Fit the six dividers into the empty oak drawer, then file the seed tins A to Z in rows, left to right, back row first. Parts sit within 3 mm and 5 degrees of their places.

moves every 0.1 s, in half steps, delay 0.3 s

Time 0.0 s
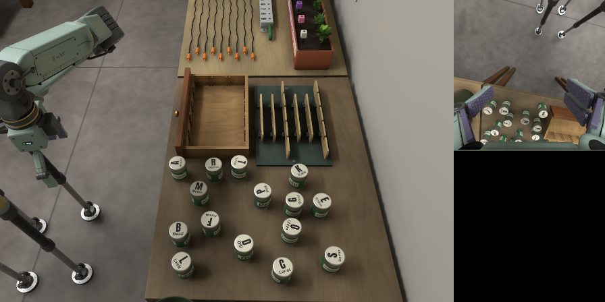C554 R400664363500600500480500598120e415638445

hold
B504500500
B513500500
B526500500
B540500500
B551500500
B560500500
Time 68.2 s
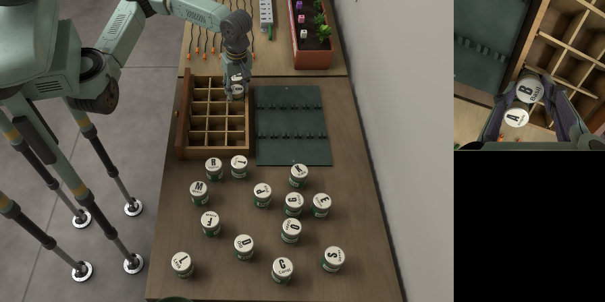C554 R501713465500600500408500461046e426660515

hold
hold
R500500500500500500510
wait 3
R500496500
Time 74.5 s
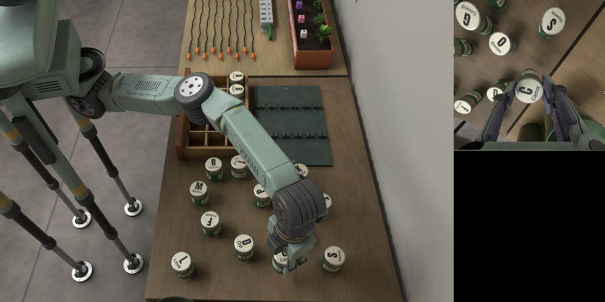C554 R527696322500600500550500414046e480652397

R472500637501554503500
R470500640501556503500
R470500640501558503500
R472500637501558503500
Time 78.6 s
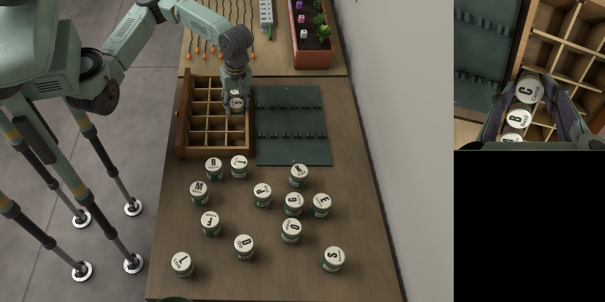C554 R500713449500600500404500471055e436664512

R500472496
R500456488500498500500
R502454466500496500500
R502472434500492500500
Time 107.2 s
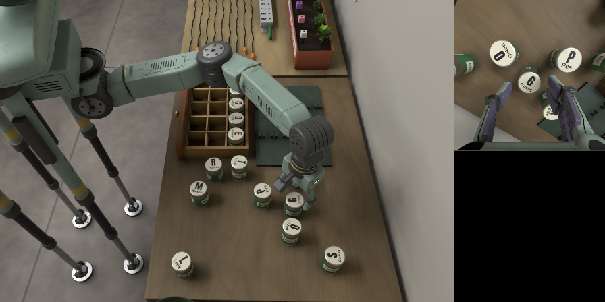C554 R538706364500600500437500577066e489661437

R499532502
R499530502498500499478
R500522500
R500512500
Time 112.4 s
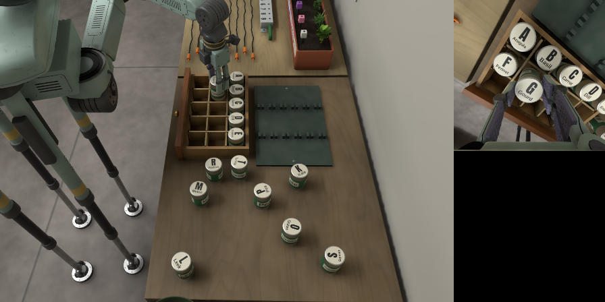C554 R485705465500600501558501419047e410647514

R500506500
hold
hold
R500502500499500502510
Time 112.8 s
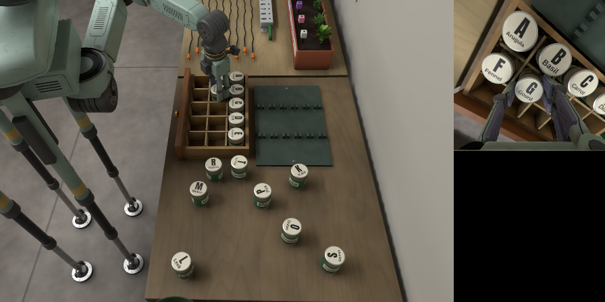C554 R485713465500600501558501419047e410650515

R500502500499500502509
hold
hold
hold
hold
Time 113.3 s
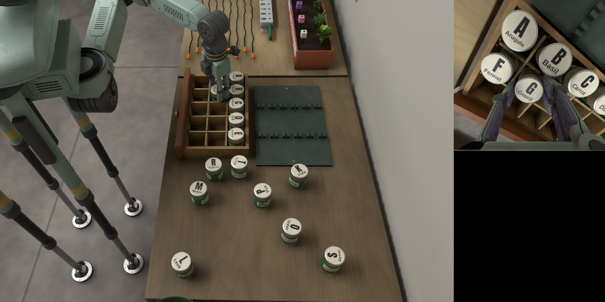C554 R485713465499600501558501419051e411650515

R500494500
R500486500
R501472498
R504456493500498500500
R520456475501492498500e529484490
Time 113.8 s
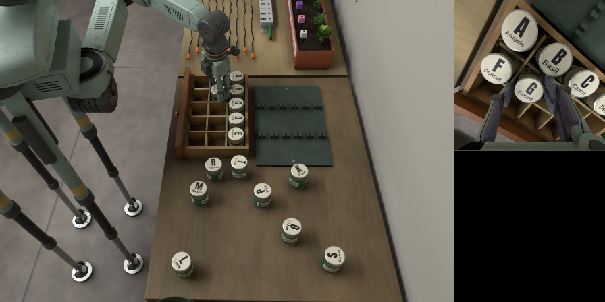C554 R485713465499600500558501419056e411650515

R540472449500486500500e568508492
R559490421500480500510e603508480
R573498401500476500500e620492460
R583498389500472500500e634502447
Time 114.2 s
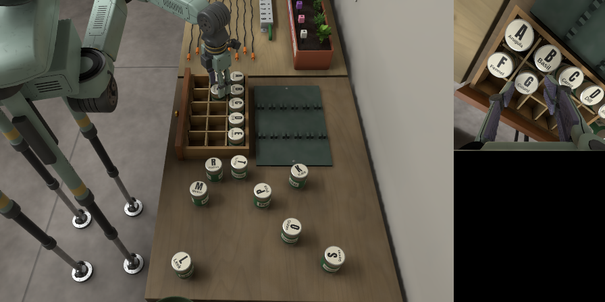C554 R487705463500600501560501420056e413647514

R585500385498472499500e631506436
R588502385498470499500e622498424
R586500383499470497500e611488412
R585500385499470497500e601492404
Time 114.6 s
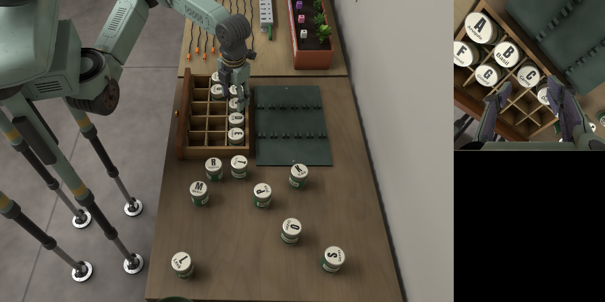C554 R501703444499600501573501431066e437647507

R586500386499472497500e600518403
R588500385499470497500e595528396
R584502387499470497500e580520389
R579502396499472497500
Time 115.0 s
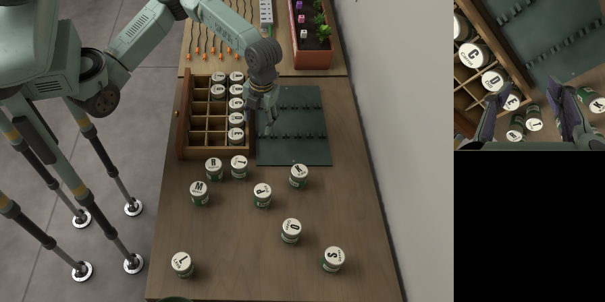C554 R519704420499600500586501448066e461646489

R572502406499476497500
R554506432499482497500
R534512459499490497500
R516514484
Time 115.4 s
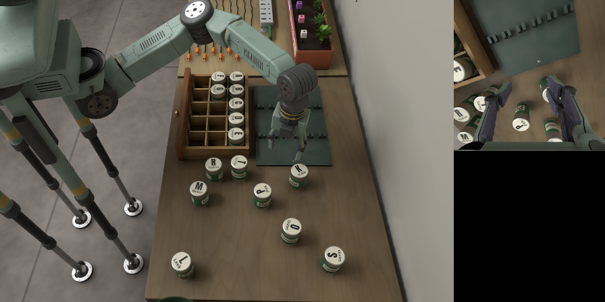C554 R536704397499600500594501467066e479651465

R507512497498498499500
hold
R500502500
hold
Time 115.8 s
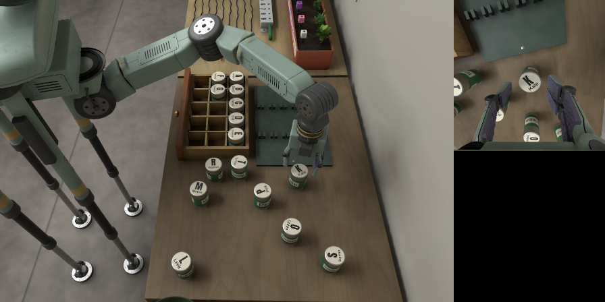C554 R544706386500600500597500475066e484652453

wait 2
R500502500
R500508500501500498500
R499518502
R500526500
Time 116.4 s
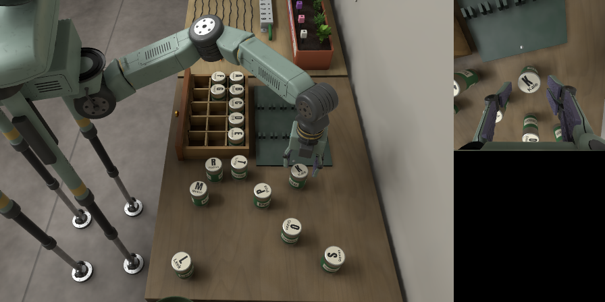C554 R544706386500600499597500476066e484653453

R502530501
R500530500500502500478
R499522502
R500514500
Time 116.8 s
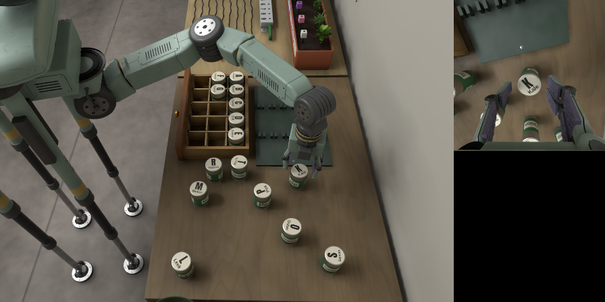C554 R544709386500600500597499476066e484654454

hold
hold
hold
hold
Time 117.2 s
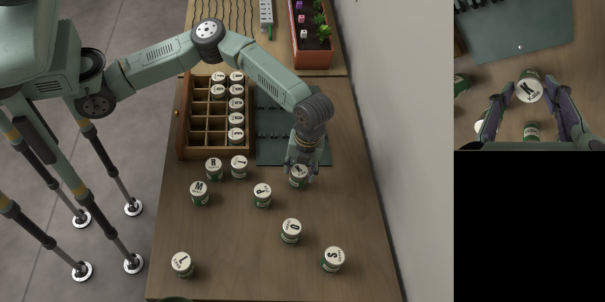C554 R544714386500600500597500475052e484656455

R500500500500500500496
hold
hold
R500488500
R500472500
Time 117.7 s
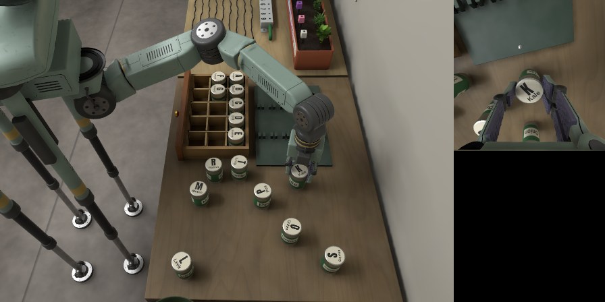C554 R544715386500600500597500475047e484656454

R500438500
R496412502500502500500
R487402513500512500500
R472414528500526500500
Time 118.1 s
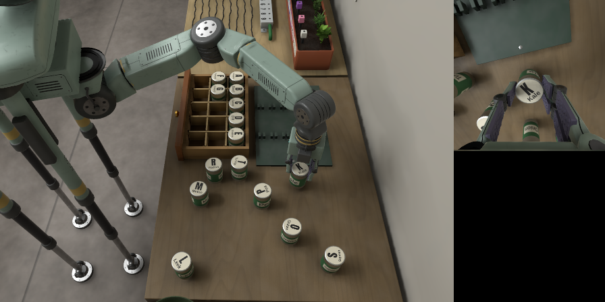C554 R544711386500600500597500475046e484655454

R448444555502550501500
R428472578502572501500
R415492596502586501500e449512616
R407500601501594503500
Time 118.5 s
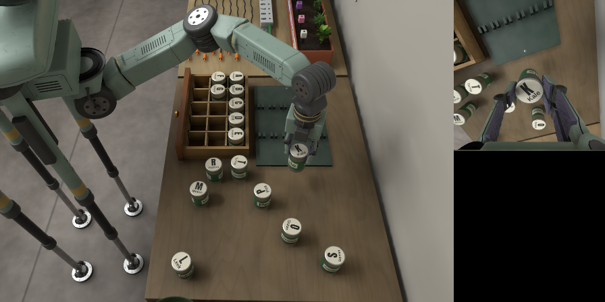C554 R540692390501600500593499463046e481647455

R404502603501598503500
R403502605501598503500
R406500602501596503500e414518598
R406502602502596504500e402510590
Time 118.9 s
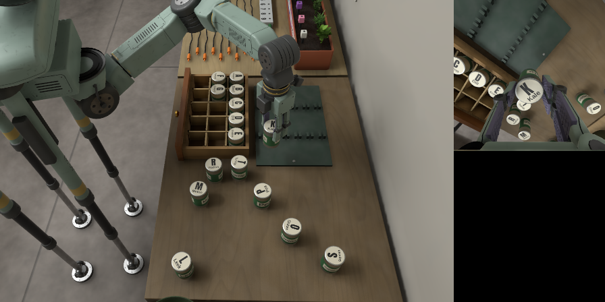C554 R522690410501600500553499415046e470647477

R404500603502598501500e385500583
R407500598501592503500e378494572
R417502588501584503500e388504559
R431502573501570503500e402504544
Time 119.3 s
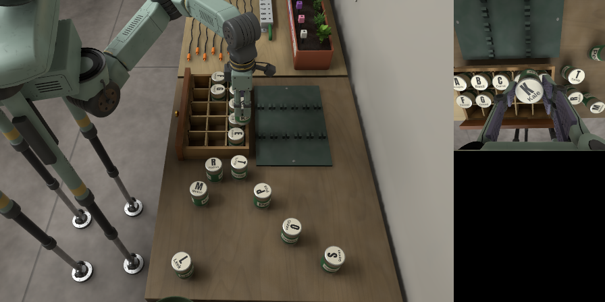C554 R503690431501600500487500401046e452651499

R455508548501546503500e434504526
R478510524502522501500
R493510508
R499506502500504500500
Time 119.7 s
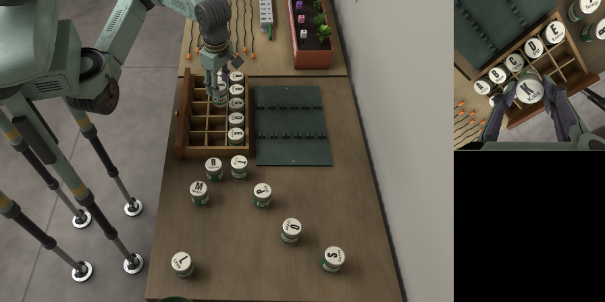C554 R486691448501600500437500422046e429652512

R500504500
hold
hold
hold
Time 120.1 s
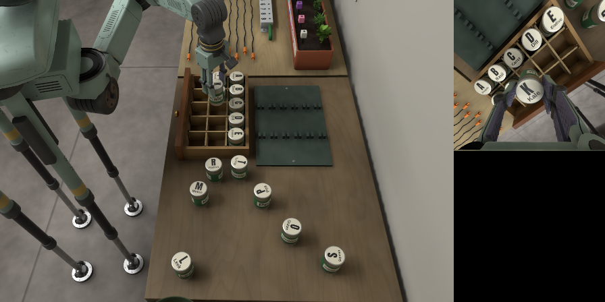C554 R485692450500600500432500427046e424653513

R502504501499498502500
R502510501
R501528498499500502500
R501544498
R500558500
